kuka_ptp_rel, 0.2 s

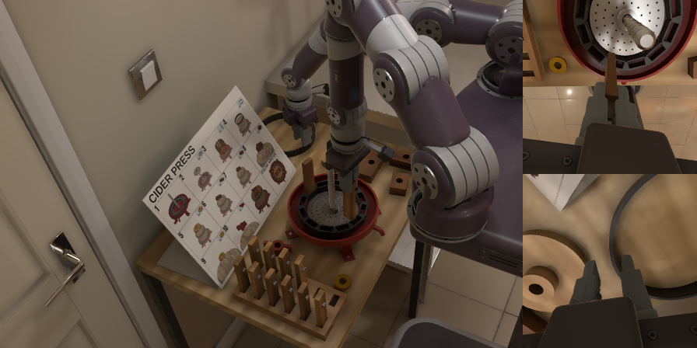R joints 1 90 2 51 1 37 -67, 568 -198 59, 0 1 -100, 91 -42 0, 25. L joints -32 47 4 128 9 0 11, 319 29 207, 0 0 -100, -21 -98 0, 11. Torso joints 919. Base. Camera -87 859 1219, 43 -55 -72, -85 -51 -12

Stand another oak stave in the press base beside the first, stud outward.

R: PTP_REL {A1 -0.05, A2 -0.05, A3 0.03, A4 0.06, A5 -0.04, A6 -0.05, A7 0.08}
L: PTP_REL {A1 -3.71, A2 3.32, A3 -2.51, A4 -8.93, A5 0.83, A6 8.08, A7 24.90}
L: GRIP(0.0)
